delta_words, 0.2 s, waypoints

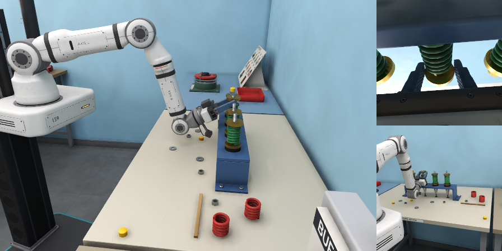R 170 307 993, 88 -47 -10, 12 1 99, 51. Base. Camera 507, 0 38 92, 100 -1 0

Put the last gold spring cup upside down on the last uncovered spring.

R down 15 close 15 B500500500
